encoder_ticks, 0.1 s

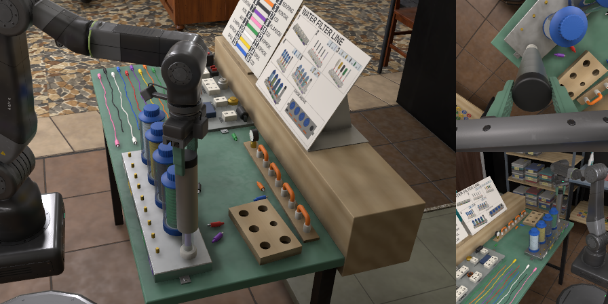R joints 22 22 71 0 87 -166, 476 -238 297, 0 0 -100, 58 81 0, 48. Torso joints 395. Base. Camera 330 -1165 957, 21 80 -56, 97 -23 2
2298,2302,2855,2049,3036,156,48,395,0,0,2048

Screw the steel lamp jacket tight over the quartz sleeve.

2299,2315,2902,2049,2978,155,38,395,0,0,2048
